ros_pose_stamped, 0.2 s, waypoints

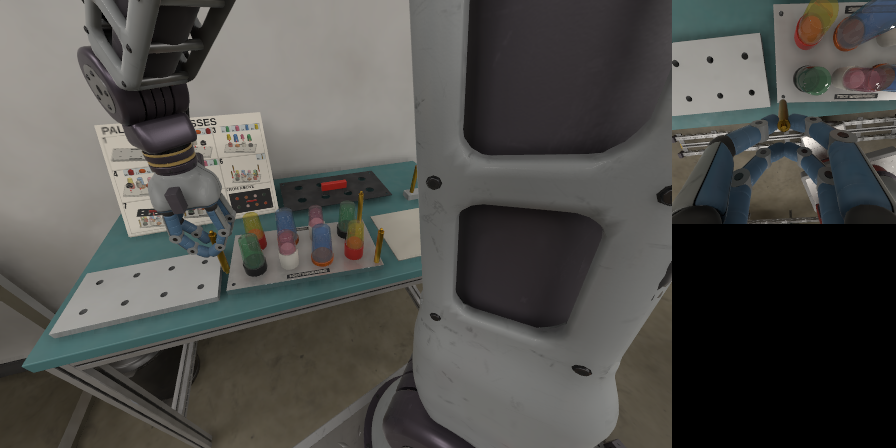R 689 178 161, -1 0 -100, -32 -95 1, 7, tips 18 -11 145, 18 12 146, -18 4 146, -18 -5 145. Base. Camera 300 147 467, 66 -39 -64, -51 -86 0
pose: {position: {x: 0.6889, y: 0.1775, z: 0.1611}, orientation: {x: 0.987, y: -0.163, z: -0.002, w: 0.002}}
gripper: {position: 0.0067}
thumb: {thumb_x: 0.0184, thumb_y: -0.0111, thumb_z: 0.1454}
index: {index_x: 0.0184, index_y: 0.0116, index_z: 0.1456}
middle: {middle_x: -0.0184, middle_y: 0.0042, middle_z: 0.1457}
ring: {ring_x: -0.0184, ring_y: -0.0047, ring_z: 0.1453}
base: {forward: 0.0000, left: 0.0000, turn_left: 0.000}

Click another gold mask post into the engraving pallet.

pose: {position: {x: 0.6891, y: 0.1780, z: 0.1353}, orientation: {x: 0.987, y: -0.162, z: -0.001, w: -0.001}}
gripper: {position: 0.0000}
thumb: {thumb_x: 0.0184, thumb_y: 0.0192, thumb_z: 0.1265}
index: {index_x: 0.0184, index_y: -0.0314, index_z: 0.1141}
middle: {middle_x: -0.0184, middle_y: -0.0374, middle_z: 0.1105}
ring: {ring_x: -0.0184, ring_y: 0.0358, ring_z: 0.1115}
